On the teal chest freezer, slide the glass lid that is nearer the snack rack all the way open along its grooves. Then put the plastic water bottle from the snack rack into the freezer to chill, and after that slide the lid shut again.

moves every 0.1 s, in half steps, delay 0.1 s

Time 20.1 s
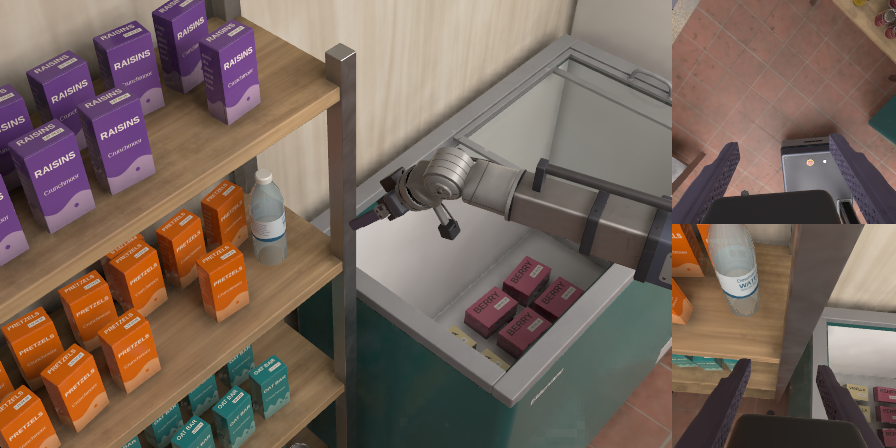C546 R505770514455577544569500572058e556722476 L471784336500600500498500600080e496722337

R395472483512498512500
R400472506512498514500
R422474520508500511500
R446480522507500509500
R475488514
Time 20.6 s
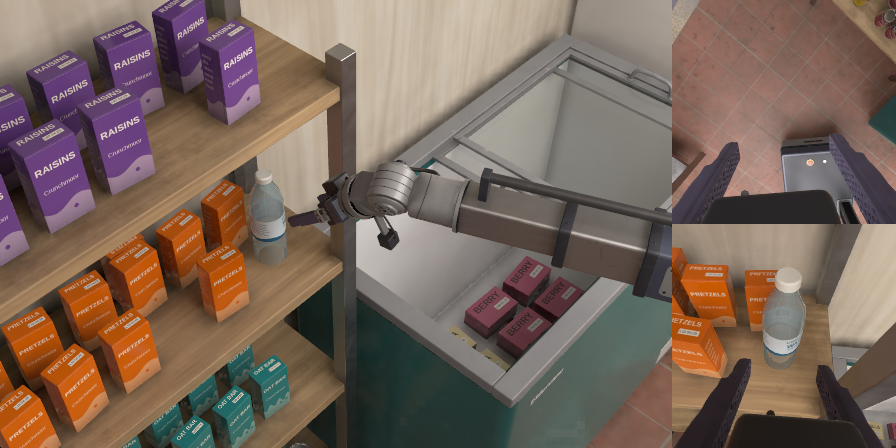C546 R478764512447567551569500572058e536722470 L471784336500600500498500600080e496722337

R493492505
hold
hold
hold
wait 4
R490498513
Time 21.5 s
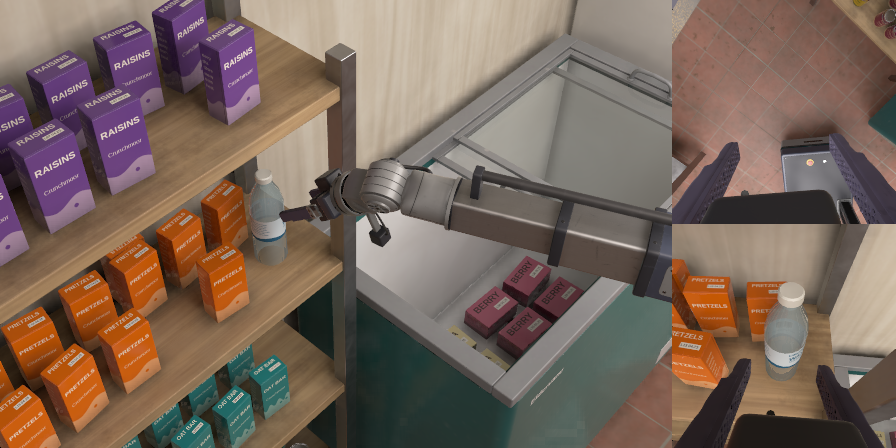C546 R476763513446566552569500572058e534722472 L471784336500600500498500600080e496722336

R475496528
R454496547
R442496560
R440496559
R452496549500500500495
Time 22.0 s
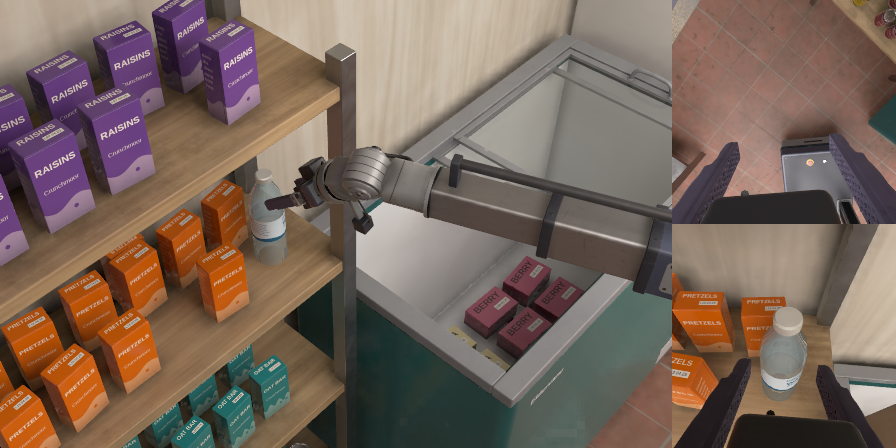C546 R468763521446566552569500572058e525722479 L471784336500600500498500600080e496722337

R466494535
R478494523
R488494510
R497496504500500500495
hold
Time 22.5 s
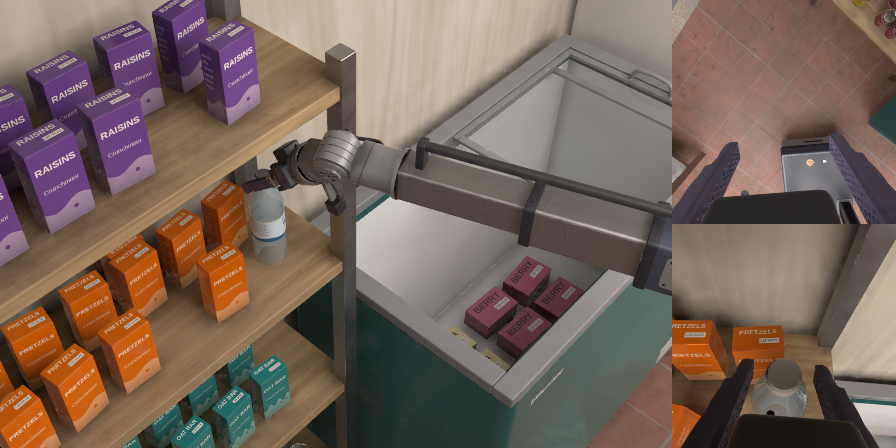C546 R459763530446566552569500572053e516722487 L471784336500600500498500600080e496722337

R502496498500500500495
hold
R502496498500500500495
hold
R502496498500500500495
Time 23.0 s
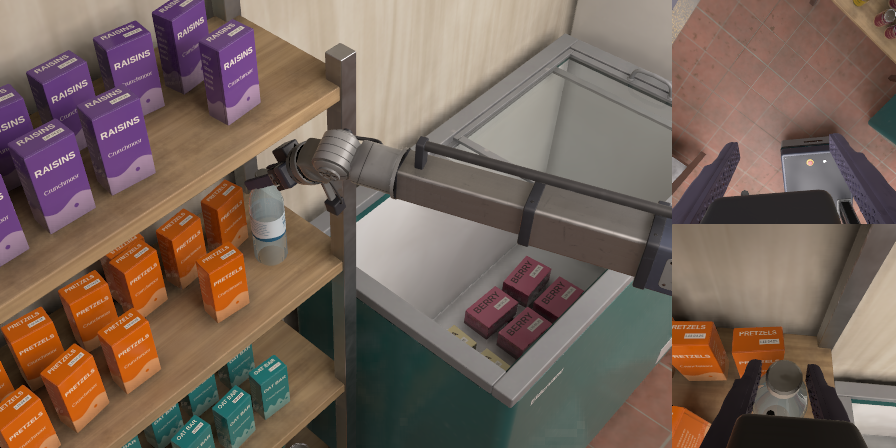C546 R459763530445566552569500572039e516722487 L471784336500600500498500600080e496722337

hold
hold
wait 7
R507488495503500505500
R512480490507500507500
R524472479509500509500
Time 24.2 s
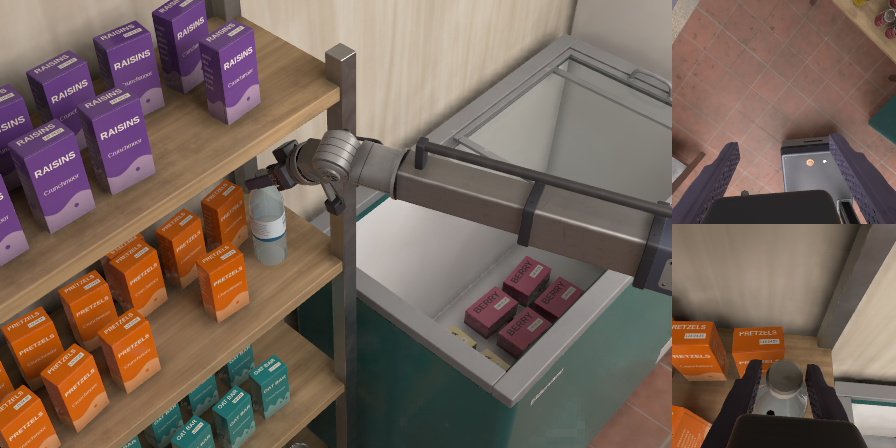C546 R459763530445565553569500572038e516722487 L471784336500600500498500600080e496722337

R538468466510500512500
R561472449509500509500
R577480437
R589490435
R595496440
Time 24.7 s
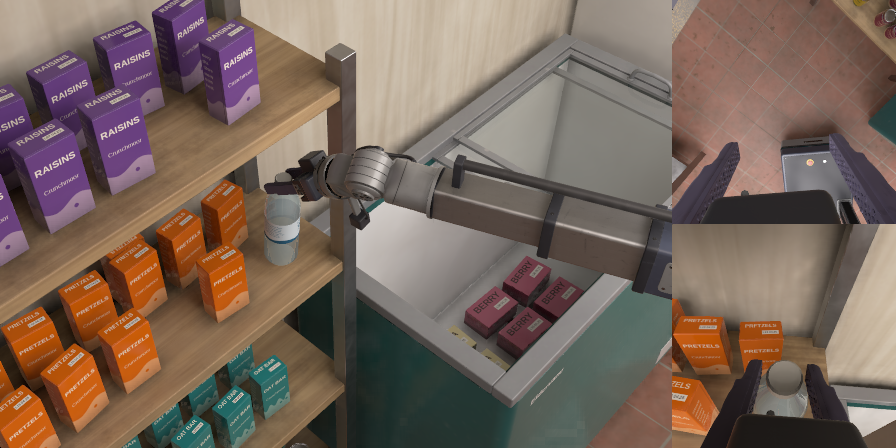C546 R470758521441557557569500572038e530722476 L471784336500600500498500600080e496722337

R600506455494500497500
R606516470491500492500
R606528497486500486500
R600536522483500481500
R585542548479500478500
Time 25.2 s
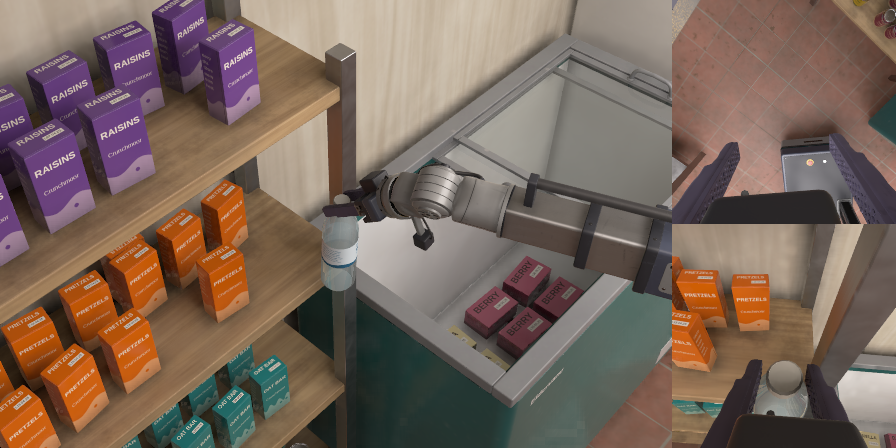C546 R495761511444563553569501572038e553722468 L471784336500600500498500600080e496722337

R574544567479500476500
R562540579479500476500
R553538584479500476500
R547534588477500476500
R542530592479502476500
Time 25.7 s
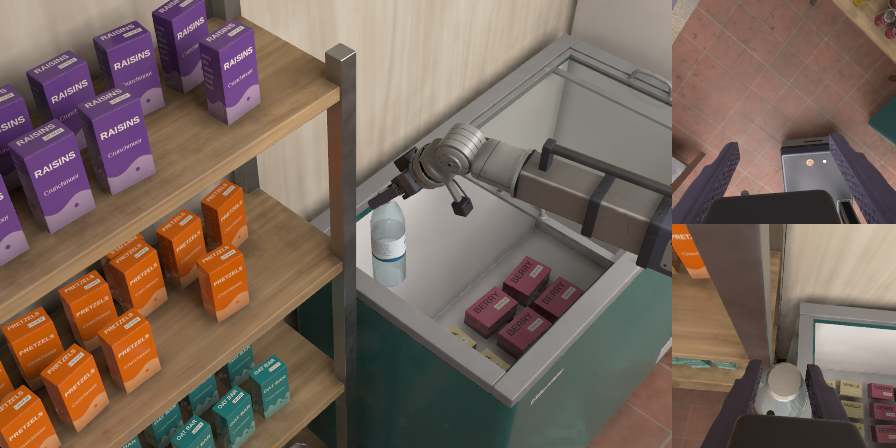C546 R512773528457581540569500573039e560722489 L471784336500600500498500600080e496722336

R541526596479502476500
R539524595479500476495
R536522593479500478500
R521514558486500486500
hold
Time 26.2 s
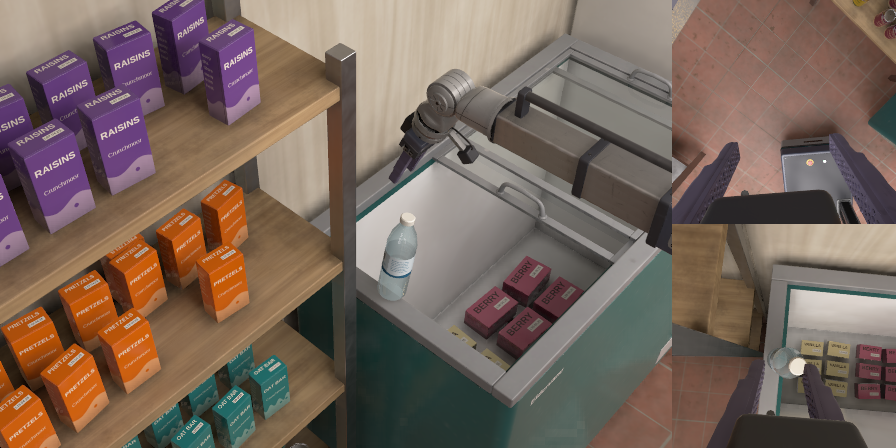C546 R522780552474594524569500573034e556722520 L471784336500600500498500600080e496722336

hold
R503496496502500500495
R502496498
R502498500500500500495
hold
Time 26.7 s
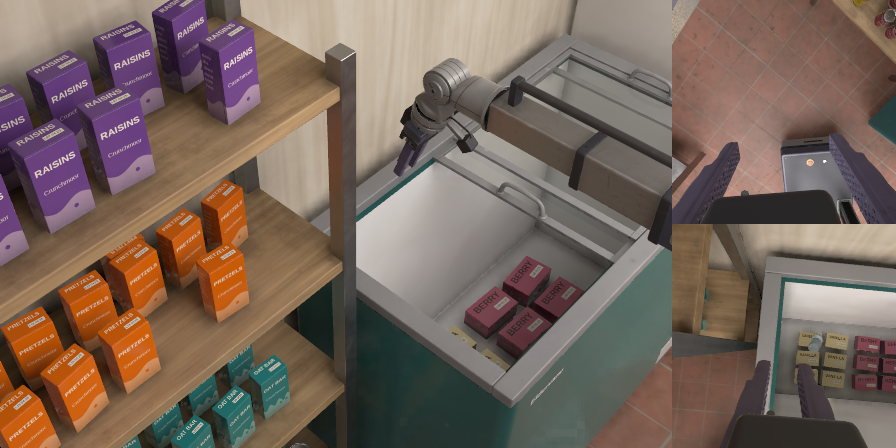C546 R523781555477595522569500573024e555722524 L471784336500600500498500600080e496722337

R500496498500500500495
R502496498
R502496498500500500496
hold
R500498498500500500497
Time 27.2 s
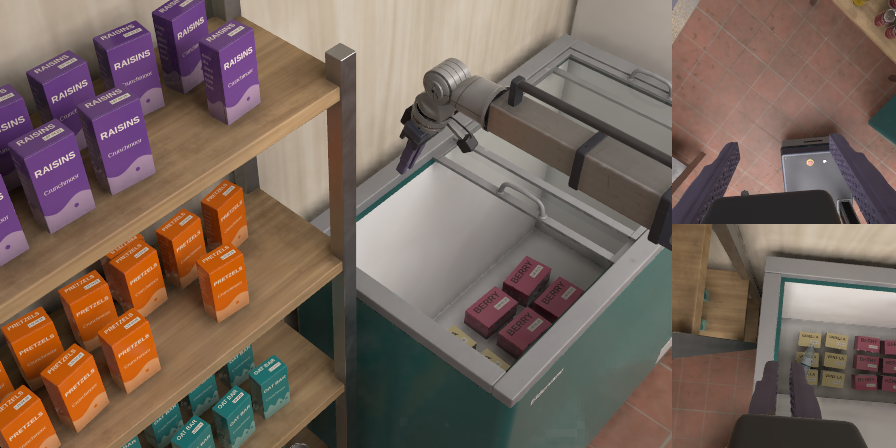C546 R523781555477595522569500573010e555722524 L471784336500600500498500600080e496722337

hold
R500496498500500500497
R506496501500500500519
R518496513
R534496530502500502526
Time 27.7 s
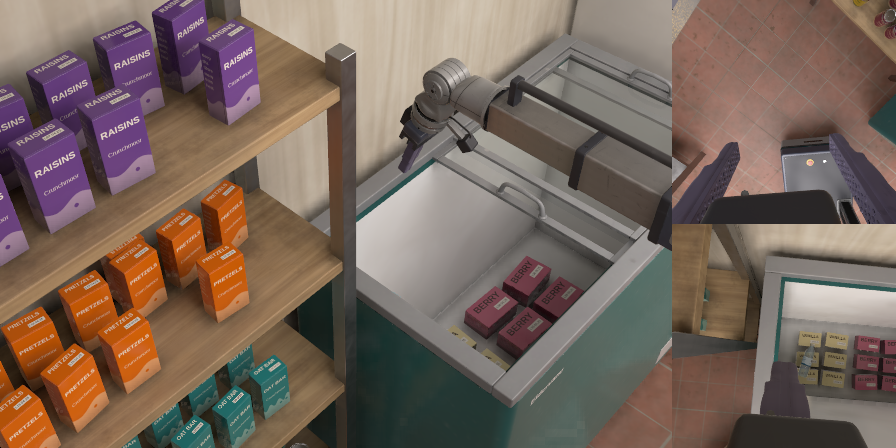C546 R523781555477595522569500573000e555722524 L471784336500600500498500600080e496722337

R555496549
R571496562502500502519
R580494570502500502500
R583494574504500503504
R585494574504500503500
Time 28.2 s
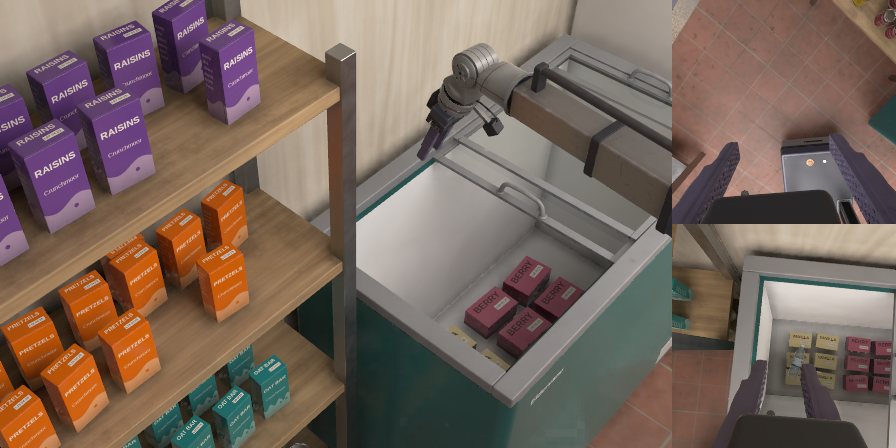C546 R537781568476594523569500573030e568722534 L471784336500600500498500600080e496722336

R585494574504500503504
R583494574
R583494574504500503503
R583494574
R585494574504502503504
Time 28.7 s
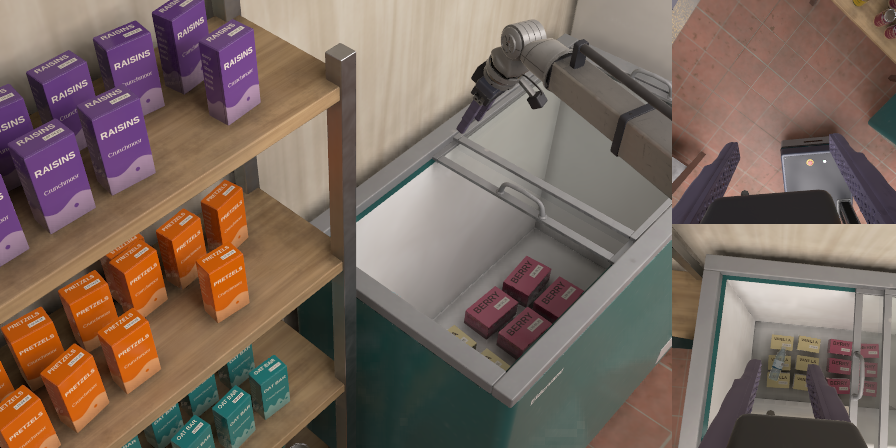C546 R557780587473593525569500573040e586722550 L471784336500600500498500600080e496722336

R583494574
R584494572502500502500
R584494572502500502500
R584494572504500503500
R580494572
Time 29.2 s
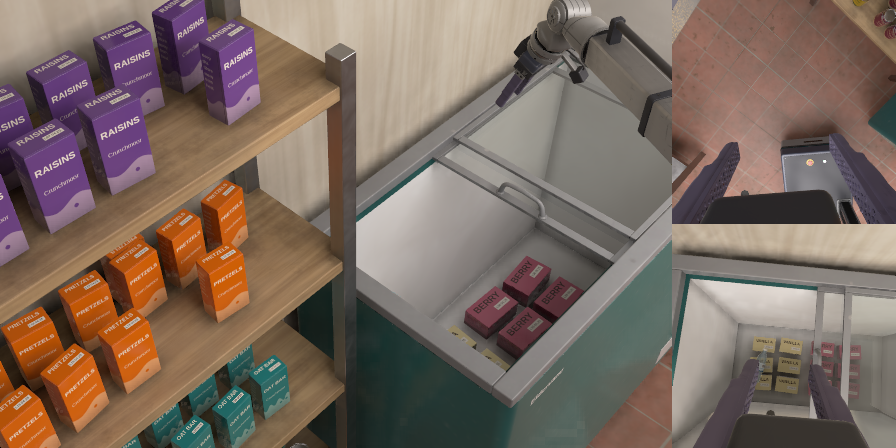C546 R579779607471592526569501572044e605722566 L471784336500600500498500600080e496722336

R573494564504500501500
R557494550
R539496533
R520496515
hold
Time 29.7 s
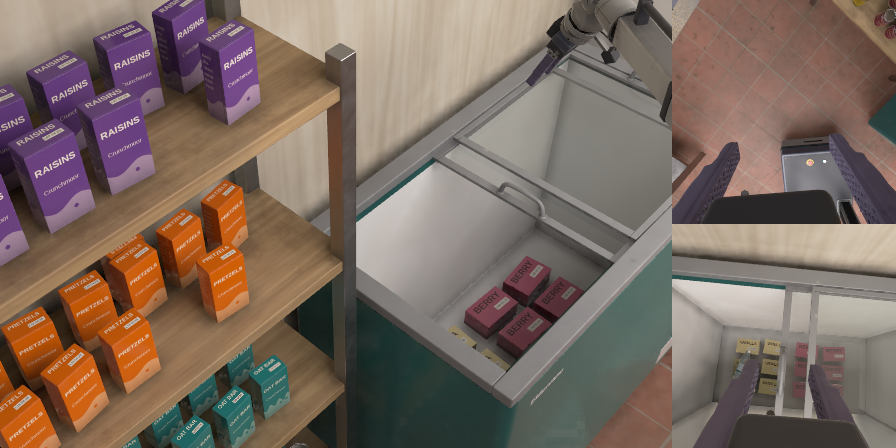C546 R595779622470591528569500573044e619722579 L471784336500600500498500600080e496722336

hold
hold
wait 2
R499496496
hold
hold
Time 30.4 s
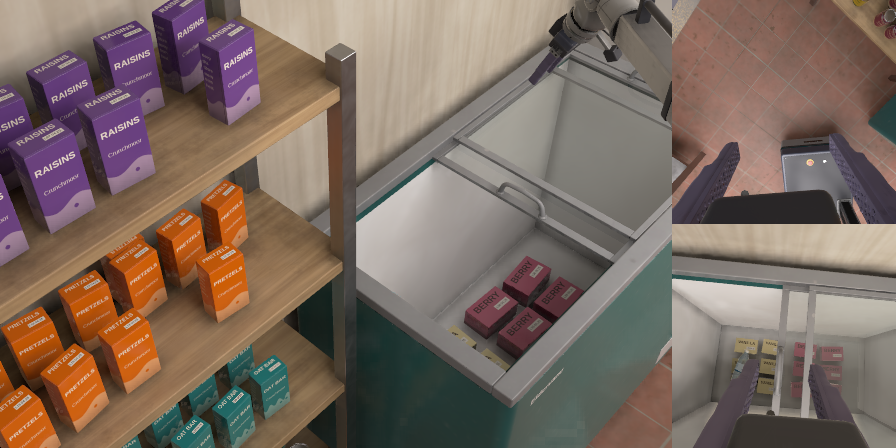C546 R595779622470591529569500572044e620722580 L471784336500600500498500600080e496722337

hold
L500500498
R500502498 L500504498
R500508498e500512500 L500512498e500512500
R500518498e500522500 L500520498e500522500
R500526498e500530500 L500528498e500530500
R500534498e500538500 L500536498e500538500
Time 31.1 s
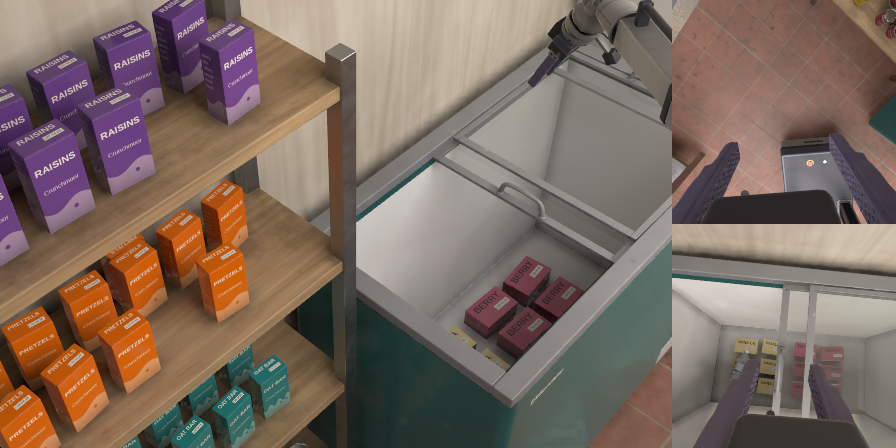C546 R595781622471591529569500572044e619724579 L471786336500600500498500600080e496724337

R500542498e500542500 L500544498e500542500
R500548498e500546502 L500550498e500546500
R501554496e497548504 L500558498e500548500
R501556496e495548503 L500558498e500548500
R500554498502500502500e497548504 L500558498e500548500
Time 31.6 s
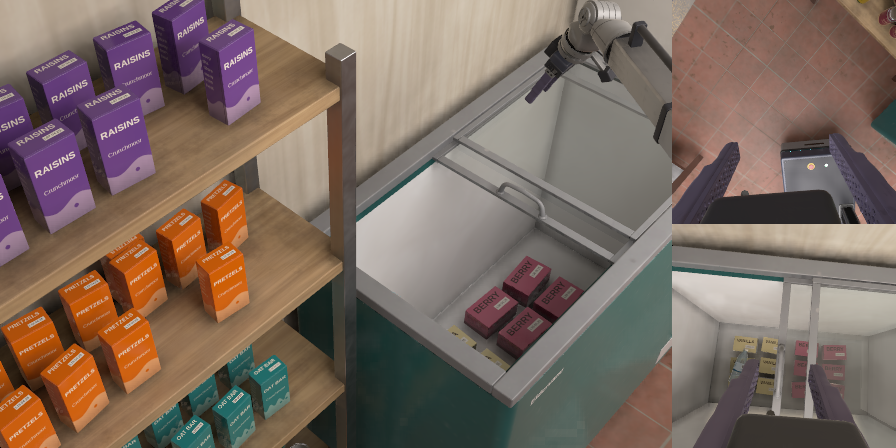C546 R595792622471592528569500572044e619735580 L471797336500600500498500600080e496735337

R500554498e500546502 L501560496e500546500
R500552498e500546500 L501558496e500546500
R500554498e498548502 L501560496e500548500
R500554498e498548502 L500560498e500548500
R500554498e498546502 L500560498e500546500
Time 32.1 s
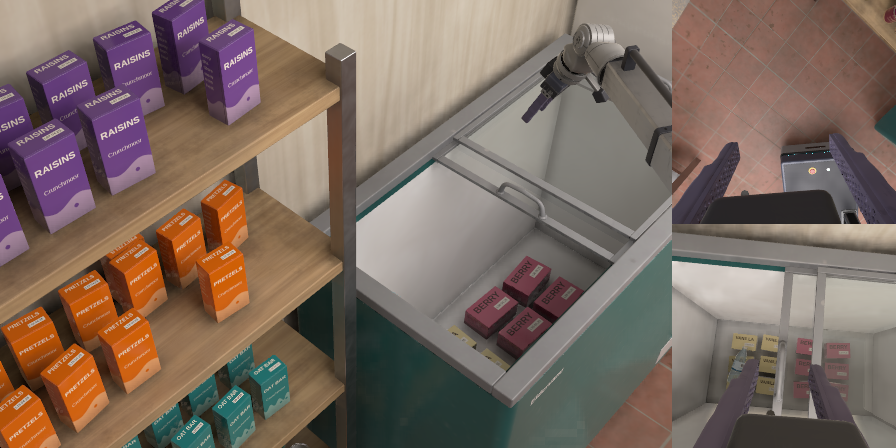C546 R595805622471592527569500572044e619747580 L471810336500600500498500600080e496747336

R500554498e498548502 L500560498e500548500
R500554498e498548502 L500560498e500548500
R500554498e498548502 L500560498e500548500
R500556498e498548502 L500560498e500548500
R500552498e500548500 L500558498e500548500
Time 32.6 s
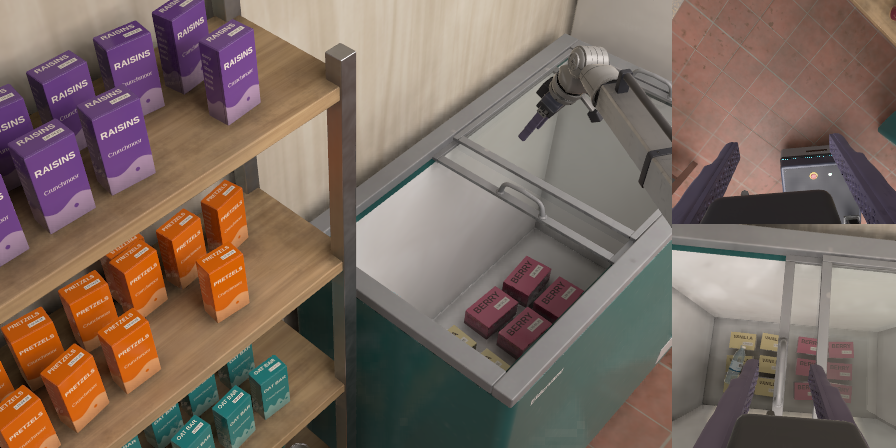C546 R595817622471592527569500572044e619760580 L471822336500600500498500600080e496760336

R500552498e500548500 L500558498e500548500
R501552496e500546500 L500558498e500546500
R500552498e500546500 L500558498e500546500
R500556498e498548502 L500560498e500548500
R500556498e498548502 L500560498e500548500
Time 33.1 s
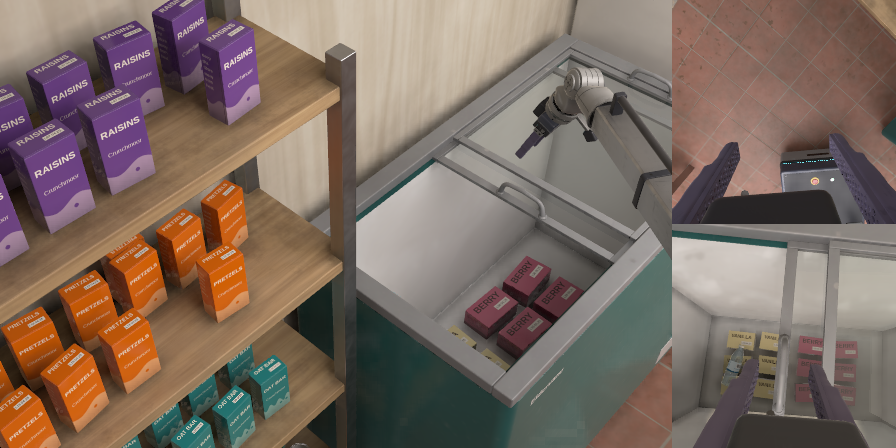C546 R595830622471592528569500572044e619772580 L471835336500600500498500600080e496772336

R500554498e500548500 L500558498e500548500
R500552498e500546500 L500558498e500546500
R502552498e500546500 L500558498e500546500
R502552498e500548500 L500558498e500548500
R500554498e500546500 L500558498e500546500
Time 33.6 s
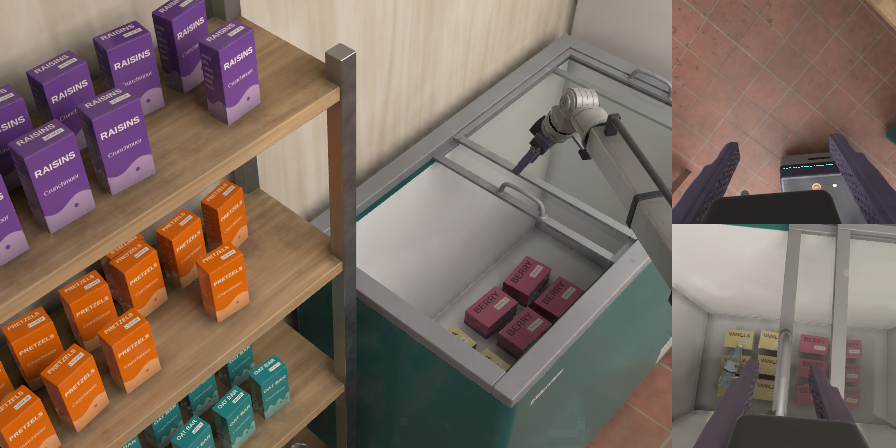C546 R595842622471592527569500572044e619785580 L471847336500600500498500600080e496785336

R500554498e498548502 L500560498e500548500
R500554498e498548502 L500558498e500548500
R500552498e500548500 L500558498e500548500
R500546498e502546498 L500552498e500546500
R500540498e505546495 L500544498e500546500
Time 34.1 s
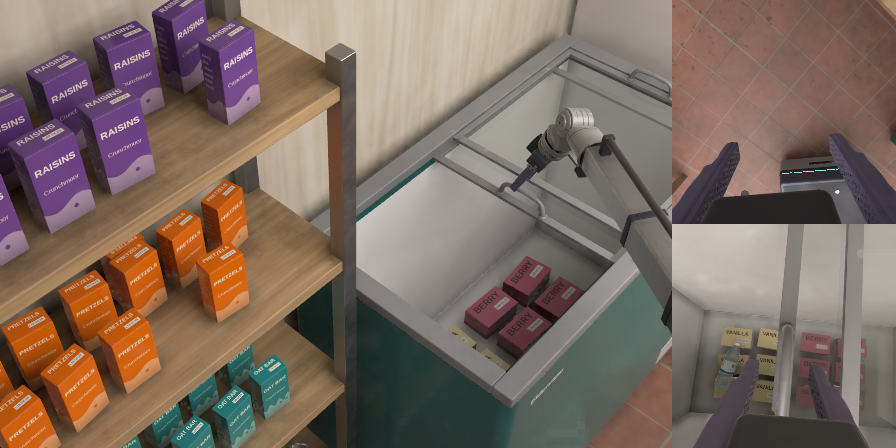C546 R595855622471592527569500572044e619797580 L471860336500600500498500600080e496797336

R500530498e503536496 L502534498e500536500
R500518498e502522498 L502520498e500522500
R500506498e500510500 L500508498e500510500
hold
hold
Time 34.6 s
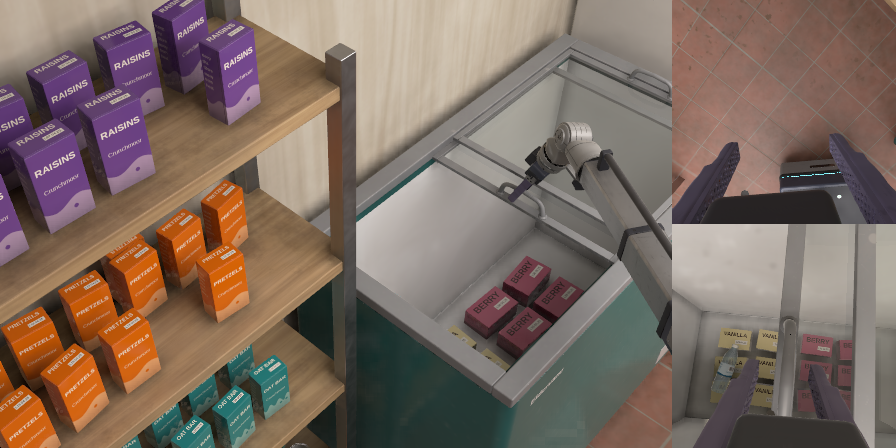C546 R595862622470591529569500572044e619805579 L471868336500600500498500600080e496805337

hold
R500498498500500500460
R500498498500500500460
R500498498500500500460
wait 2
R500496498500500500463
hold
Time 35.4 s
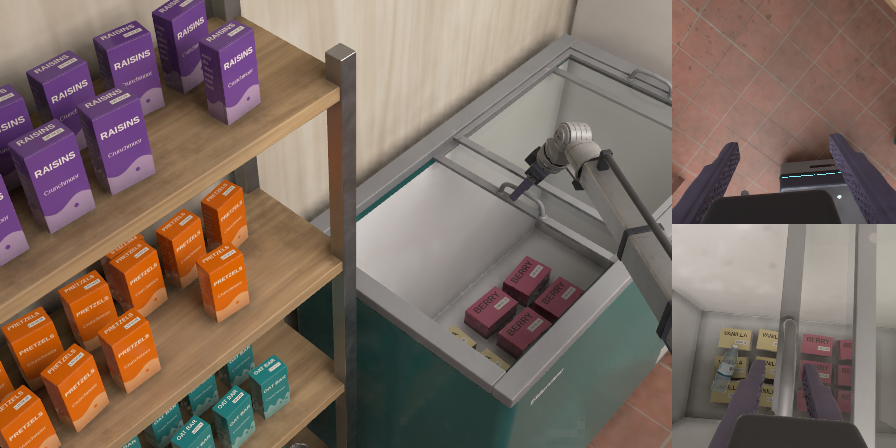C546 R595862622470591528569500572033e619805580 L471868336500600500498500600080e496805336

hold
hold
L500500498
R495496491
R485496479
R468496462
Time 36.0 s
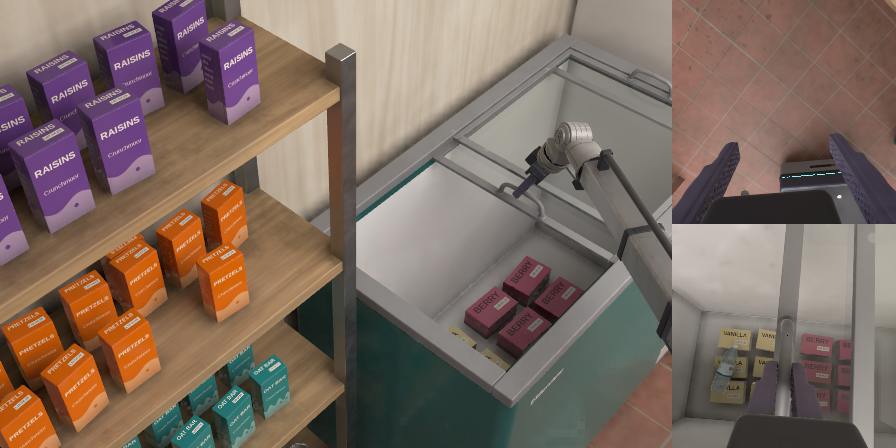C546 R595862622470591529569500572011e619805580 L471868336500600500498500600080e496805337

R448496443
R433496426
R424496417
R421496414
R419496412
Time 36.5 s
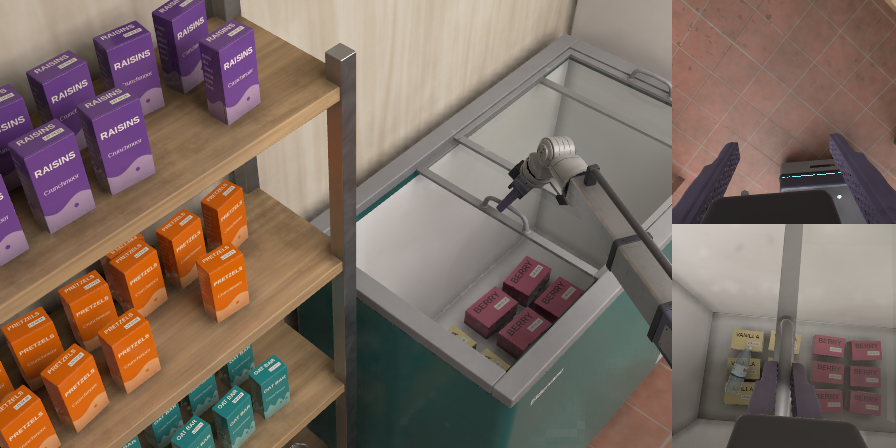C546 R583862609471591529569499572011e609805567 L471868336500600500498500600080e496805337

R419496412
R419496412
R419496412
R419496412
R419496412
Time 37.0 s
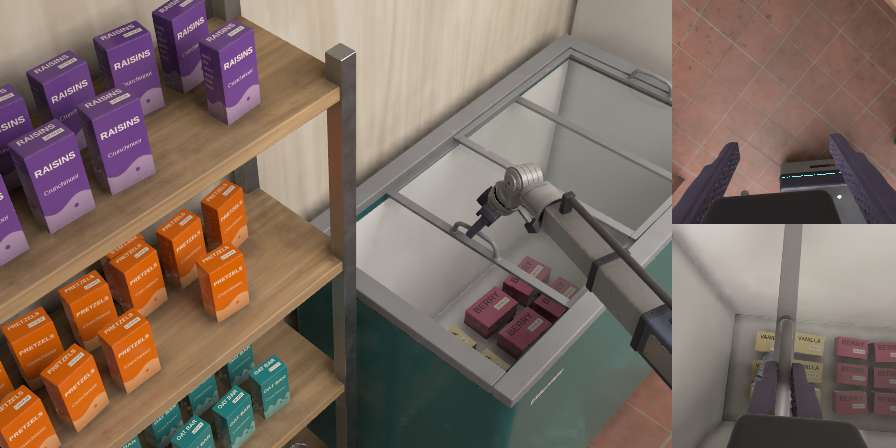C546 R565862591471591529570499572011e593805548 L471868336500600500498500600080e496805337

R419496412
R419496412
R419496412
R421496412
R422496417
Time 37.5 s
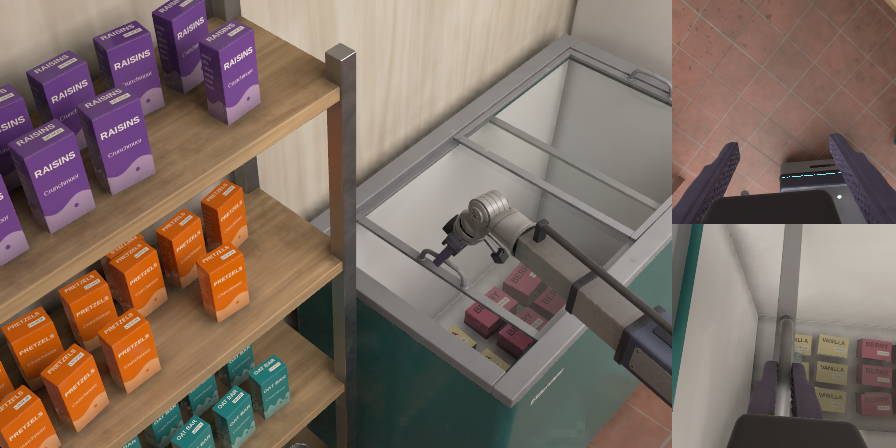C546 R544862568471591529570499572011e577805530 L471868336500600500498500600080e496805337

R433496424
R445496439
R461496455
R476496470
R485498479
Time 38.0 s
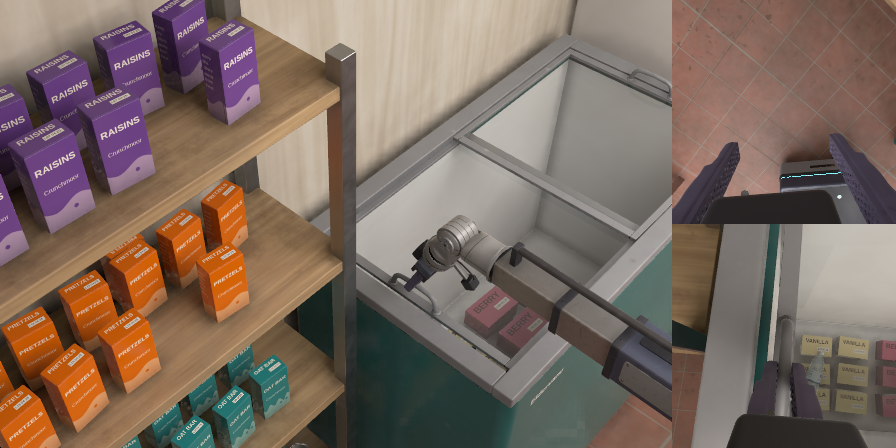C546 R529862552471591529569499572011e565805516 L471868336500600500498500600080e496805337

R488498484
R492498487
hold
R495496491
L500500498
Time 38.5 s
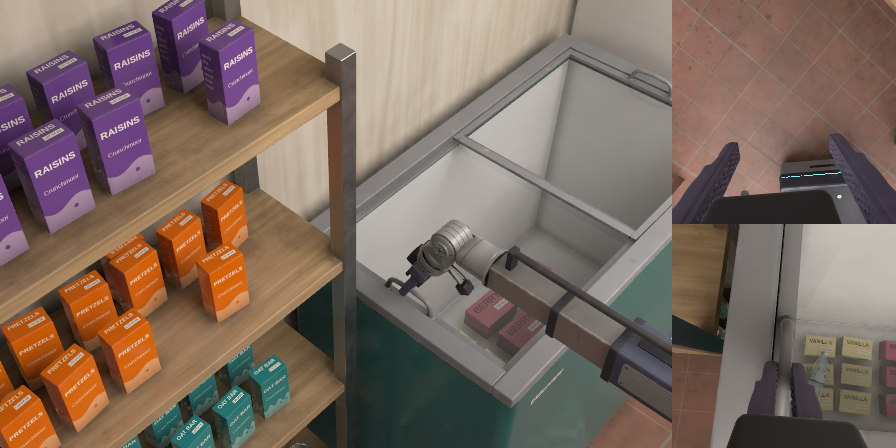C546 R526862550471591529569499572011e563805514 L471868336500600500498500600080e496805337

hold
R495496491500500502533
hold
R497498491
R501498496
hold
R502496502 L502496498
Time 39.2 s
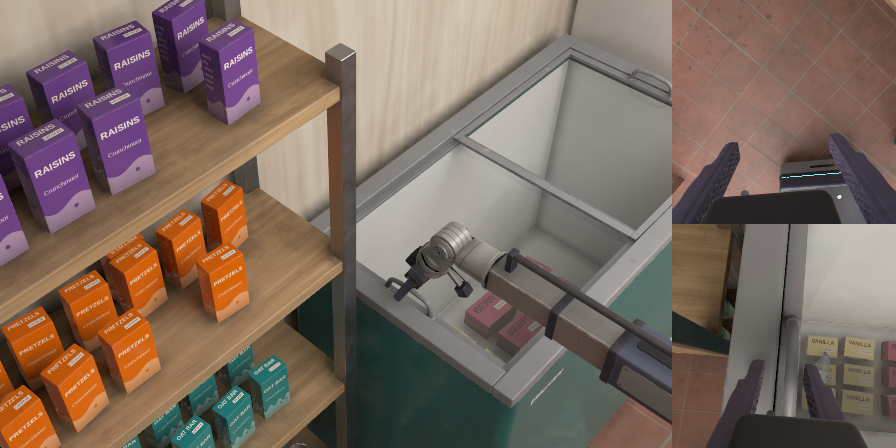C546 R526862549470591529569500572039e562805513 L471868336500600500498500600080e496805336

L500498498
L500498498
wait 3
R502498498
R502498500
hold
hold
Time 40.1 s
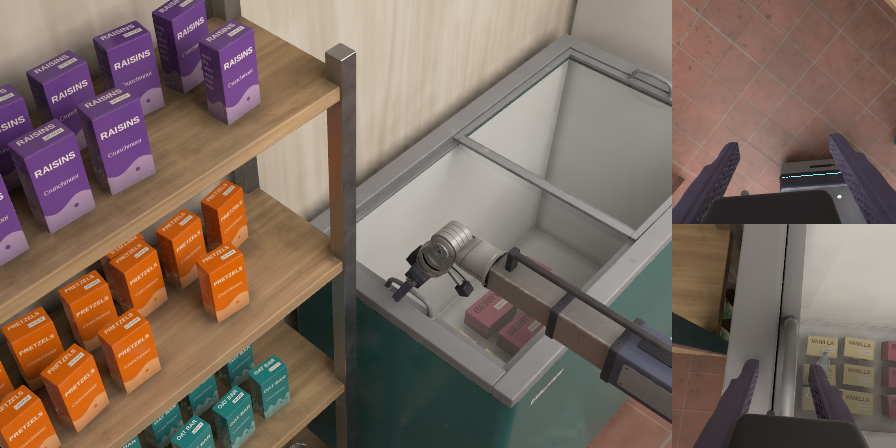C546 R526862549470591529569500572044e563805514 L471868336500600500498500600080e496805336

hold
R502496498 L502496500
R502486498e502488502 L502486500e500488500
R502470500e500472502 L500470500e500472500
R500452500e502460500 L500452498e500460500
R500440498e505452497 L500440498e500452500
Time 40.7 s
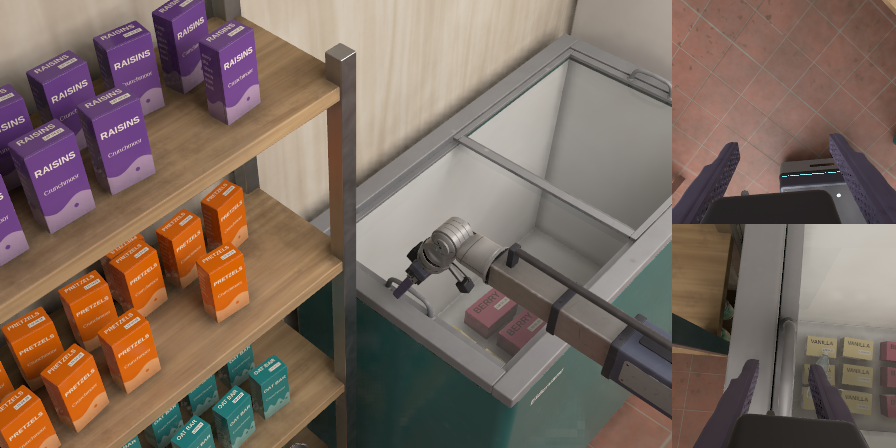C546 R526859550470591529569500572044e563803514 L471864336500600500498500600080e496803337

R500436498e507452495 L502436498e500452500
R500438498e504452499 L502438498e500452500
R500442500e502452500 L500438500e500452500
R502442498e502454500 L500438500e500454500
R502442498e502452500 L500438500e500452500
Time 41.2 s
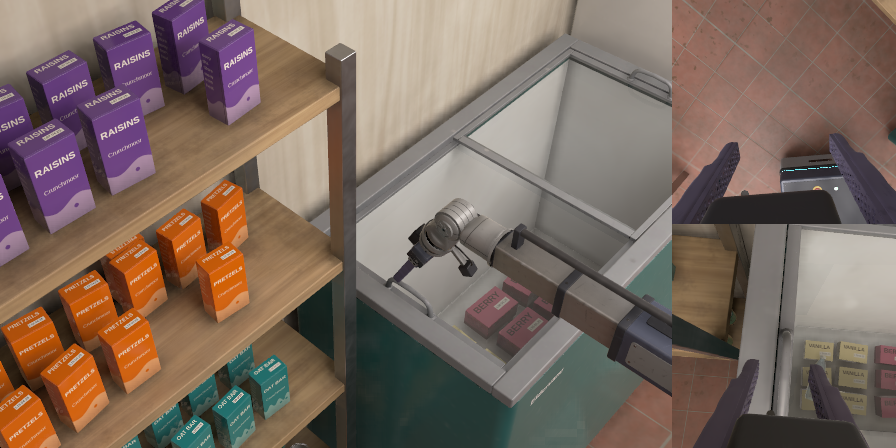C546 R526846550469590530569500572044e563790513 L471852336500600500498500600080e496790336

R502442498e502452500 L502438498e500452500
R500448500e497452506 L502444498e500452500
R500462500e495460507 L500458498e500460500
hold
hold
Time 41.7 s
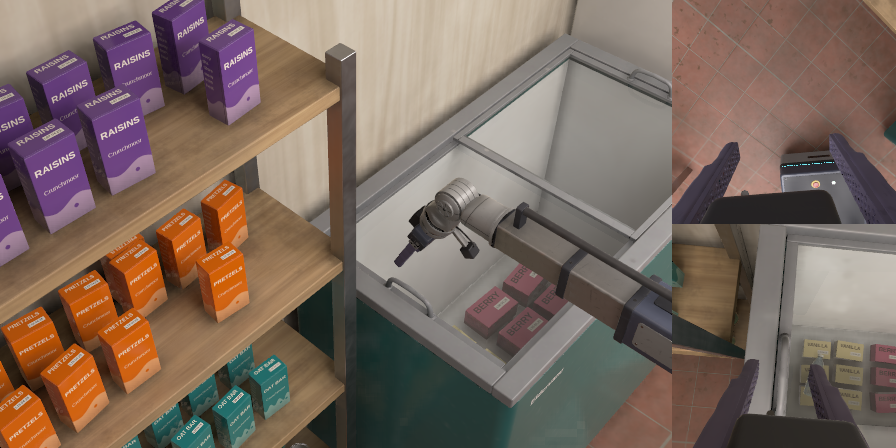C546 R526835550470591529569500572044e563778514 L471841336500600500498500600080e496778337

hold
hold
hold
hold
hold
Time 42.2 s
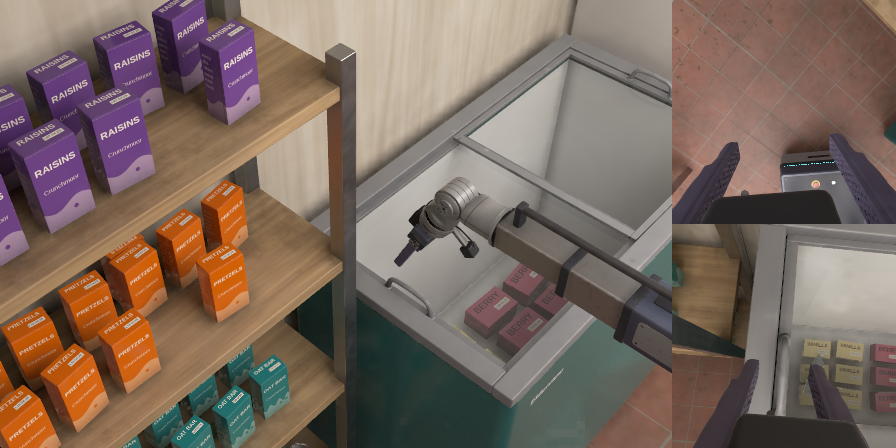C546 R526835550470591529569500572044e563778514 L471840336500600500498500600080e496778336

hold
hold
hold
hold
hold
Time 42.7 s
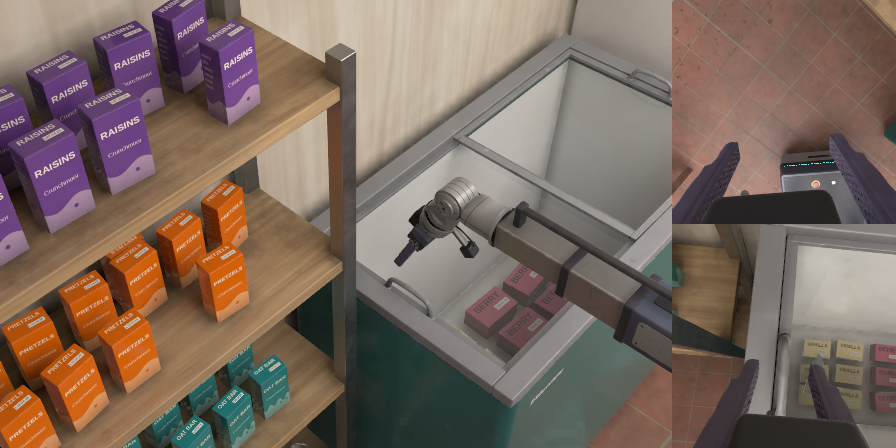C546 R526835550470591529569500572044e563778514 L471840336500600500498500600080e496778336

done
